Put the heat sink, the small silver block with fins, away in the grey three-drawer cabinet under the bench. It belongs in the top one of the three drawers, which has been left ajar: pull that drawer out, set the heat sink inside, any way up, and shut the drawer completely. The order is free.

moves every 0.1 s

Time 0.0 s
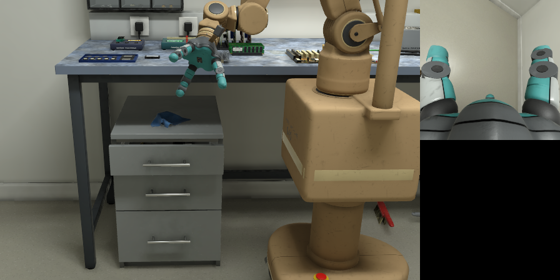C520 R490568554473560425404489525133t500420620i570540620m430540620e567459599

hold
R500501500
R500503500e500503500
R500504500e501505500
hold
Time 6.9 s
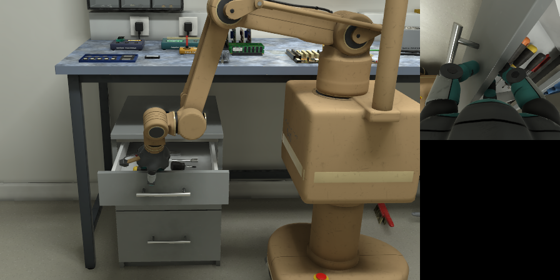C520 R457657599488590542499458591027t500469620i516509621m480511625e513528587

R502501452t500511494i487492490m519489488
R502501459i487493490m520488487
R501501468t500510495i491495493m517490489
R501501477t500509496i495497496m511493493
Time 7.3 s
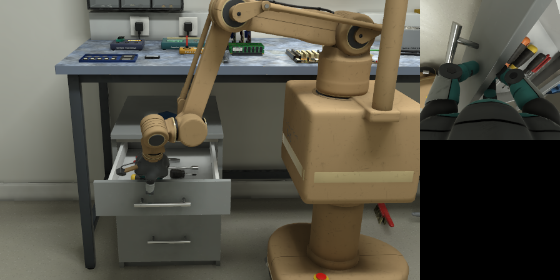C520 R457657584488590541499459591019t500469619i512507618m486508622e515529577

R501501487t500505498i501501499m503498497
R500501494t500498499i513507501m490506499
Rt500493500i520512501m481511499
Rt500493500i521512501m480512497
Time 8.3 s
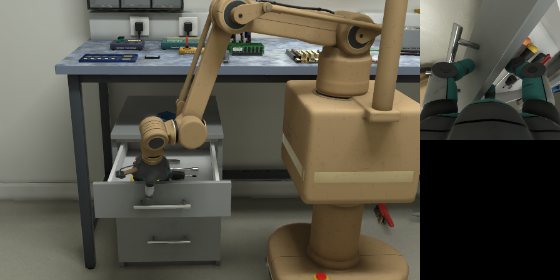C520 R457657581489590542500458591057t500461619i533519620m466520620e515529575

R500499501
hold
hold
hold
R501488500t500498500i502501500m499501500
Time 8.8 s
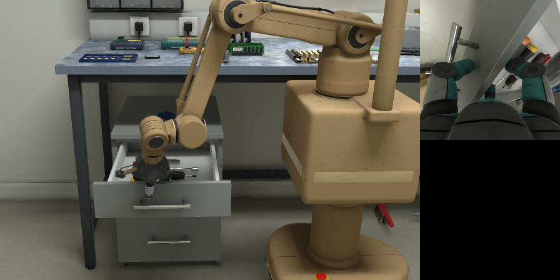C520 R457657582489590542500458591057t500461619i533519620m466519620e515529575

R501476500
R503466503t500495500i504503500m496503500
R506462507499499500500t500492500i507504500m493504500
R512458516498498501500t500490500i509505500m491505500
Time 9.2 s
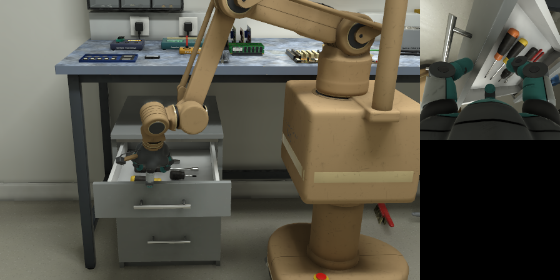C520 R458645583488590541500459591064t500457620i537521620m463521620e518517577

R518457524498496502500t500493500
R522458529498495502500
R523458530497495502500
R522458530497495501500
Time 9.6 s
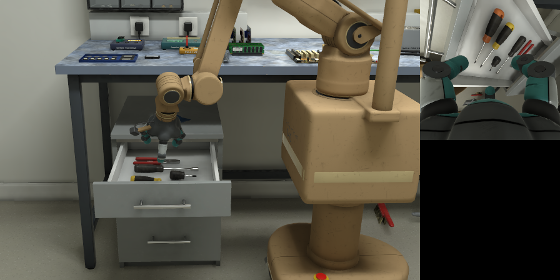C520 R467628594483592537495462592079t500450619i543525620m457525620e525498585

R523458530497495501500
R523458530498495502500
R522458529498496502500
R522458530498496502500
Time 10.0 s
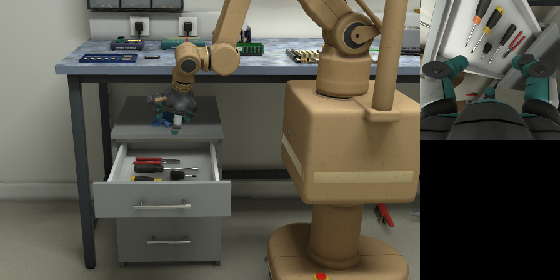C520 R476610606479593532489466593079t500450619i544525620m457525620e538480594

R523459531497495501500
R523459532497495501500
R523460532497495502500
R522462533498495502500
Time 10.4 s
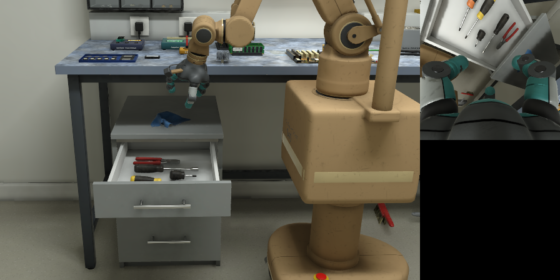C520 R485593618475593526483470594080t500450619i544525620m457525620e557465603

R522463536498495502500
R522464538498495502500
R522465539497496502500
R521467540497496502500
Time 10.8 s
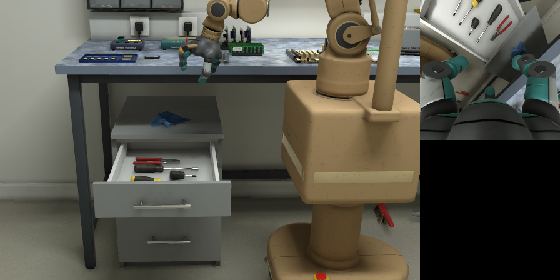C520 R494579633471594520478473594080t500450619i544525620m457525620e579457607

R521470542498495502500
R520472544498495502500
R520474546498495502500
R519477547498495501500
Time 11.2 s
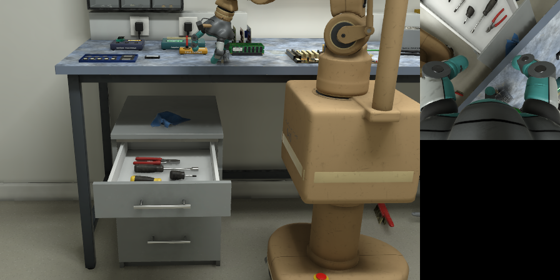C520 R503567651467594514471476593080t500450619i544525620m457525620e594454606

R519479549498495501500
R518482550498496502500
R518485551498496502500
R517489551498496501500
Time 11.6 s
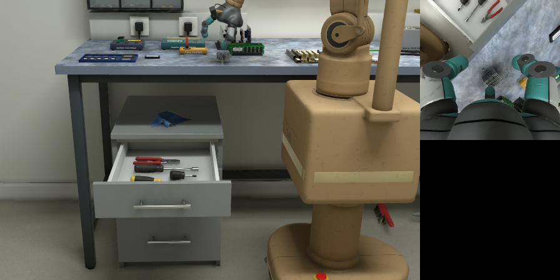C520 R511559671464593508466479592080t500450619i544525620m457525620e596454606

R515492548497496501500
R512496539498497501500
R508498528499498501500
R504499514
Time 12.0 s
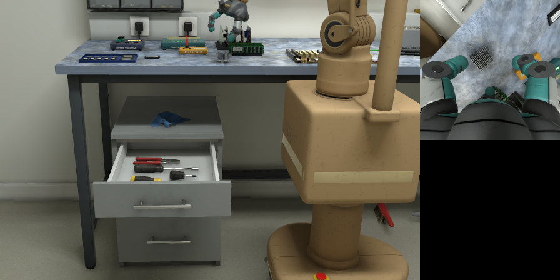C520 R516557687462593503461481590080t500450619i544525620m457525620e592455613

hold
hold
hold
hold
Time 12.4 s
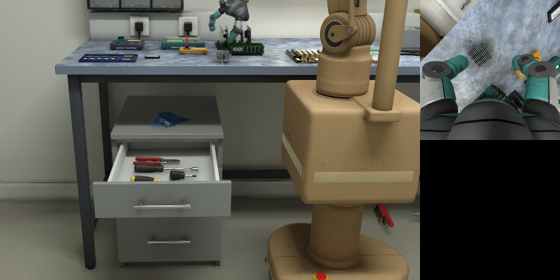C520 R516557688463593503461481590080t500450619i544525620m457525620e592455614

hold
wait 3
R498509497
R496519495
R495524496500499500500
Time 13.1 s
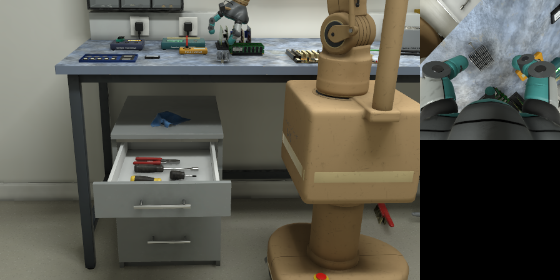C520 R516561687462593503462481590080t500450619i544525620m457525620e590455615

R497523497t500502500i498499500m502499500
R498522498t500505500i496497500m504497500
R498521498
R498519499t500505500i496497500m505497500
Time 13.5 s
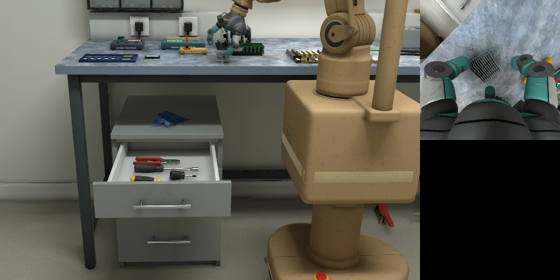C520 R514570686462593503461481590073t500453620i541524620m459524620e585457621

R499517500t500501500i498499500m502499500
R500510500t500505499i493496498m506496498
Rt500501500i499499500m501499500
Rt500504499i495497499m505497499
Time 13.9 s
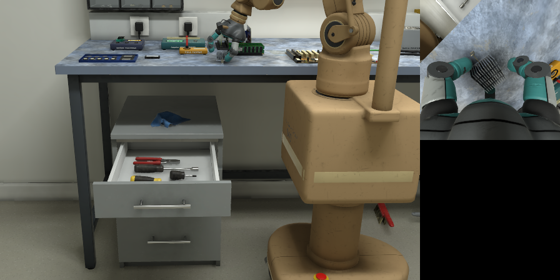C520 R514575686462593503461481590064t500457619i537521619m463521619e583459624

R500500500t500500501i500500501m500500501
Rt500504500i497498500m503498500
Rt500504500i496498500m504498500
Rt500505500
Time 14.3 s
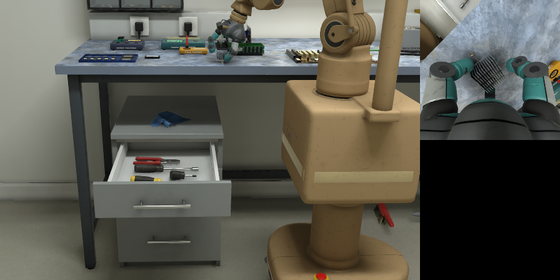C520 R514575686462593503461481590059t500460619i535520619m465520619e583459624

Rt500505500i496498500m504498500
Rt500499500i496498500m499500500
Ri496498500
Ri496498500
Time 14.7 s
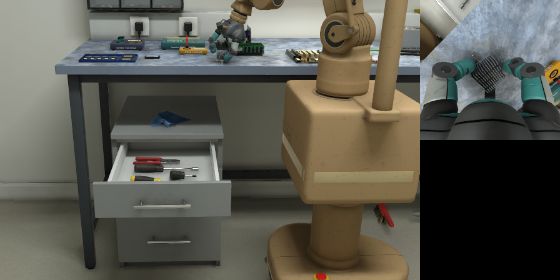C520 R514575686462593503461481590055t500461620i531518619m466519620e583459624

Ri496498500
Ri496498500
Ri496498500
Ri496498500
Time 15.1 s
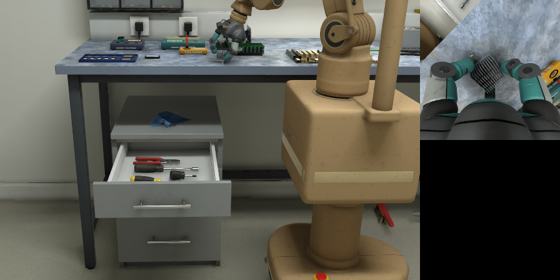C520 R514575686462593503461481590053t500460619i527516620m466520619e583459624

Ri496498500
Ri496497500
Ri496497500
Ri495497500
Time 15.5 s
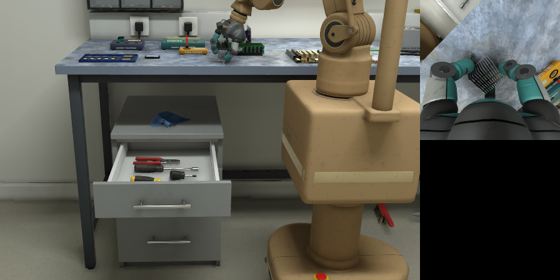C520 R514575686462593503461481590050t500460619i523513620m466520619e583459624

Ri495497500
Ri494497501
Ri494496502
Ri493496501
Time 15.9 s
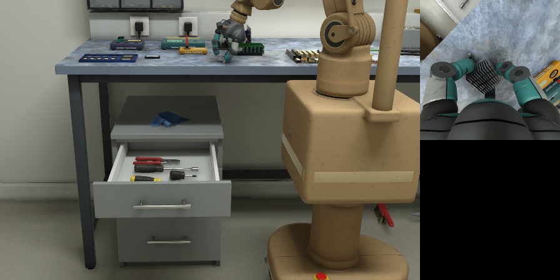C520 R514575686462593503461481590047t500460619i519511622m466520619e583459624

Ri493496500
Rt500501500m502499500
Rt500505499i492496494m507496498
Rt500509497i488493490m512493495
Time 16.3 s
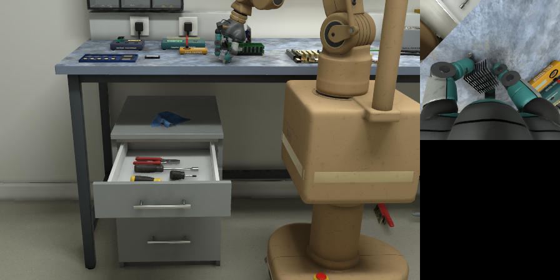C520 R514575686462593503461481590043t500460619i515509623m466519619e583459624

Rt500510496i487493488m513493494
Rt500510496i488493490
Ri488493493m511494496
Rt500509497
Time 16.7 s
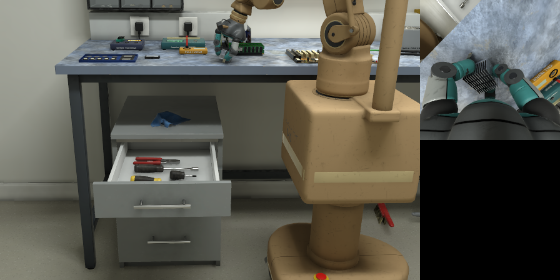C520 R514575687463593503461481590040t500462619i514508621m468518619e583458624

hold
R500494500i487492491
R500484500
R500474500
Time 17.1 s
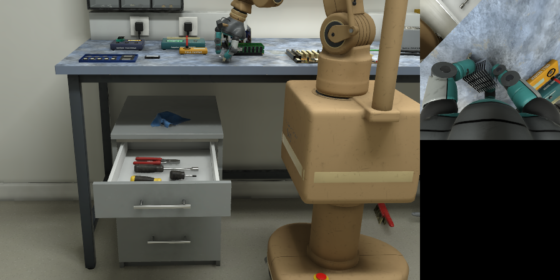C520 R514572687463593503461481590038t500462619i513507621m468518619e584458622

R500469500i489493492m511493494
R500474500
hold
R500496500
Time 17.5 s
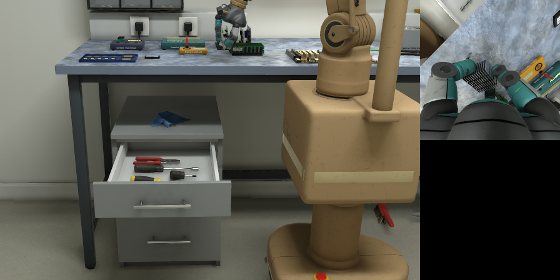C520 R514562686463593503461481590038t500462619i512507621m468518619e589456616

R500500500
Ri490494493m512493494
R499499496500498500500
R497496490501494499500
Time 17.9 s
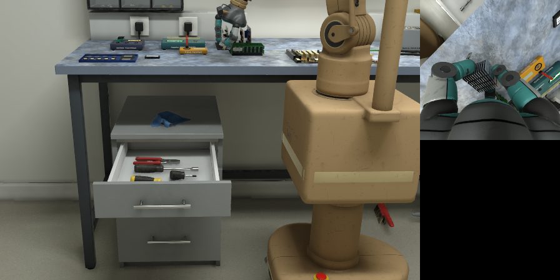C520 R514562686462593503460481590038t500462619i512507621m468518619e589456616

R495493481503490499500
R492492473504485499500
R489492468504482498500
R488494467503481498500
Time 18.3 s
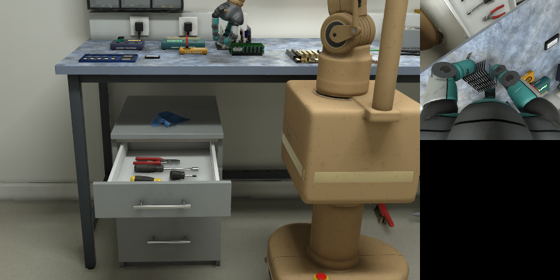C520 R511559676464593500443478579038t500462619i512507621m468518619e592455611

R487496467503481498500
R487498467504481499500
R485501467504481499500
R484505468504481498500
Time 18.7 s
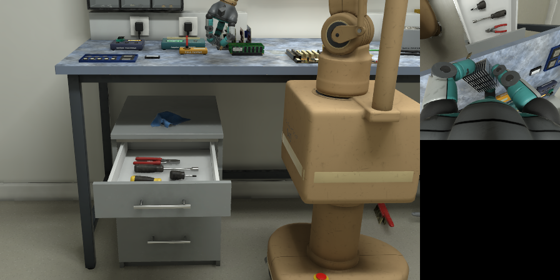C520 R505559662467594496424476560038t500462619i512507621m468518619e593454608

R483509470504481498500
R483512471504481498500i491494493m512492493
R483515473503481498500m512492493
R482517475503481498500m512492493
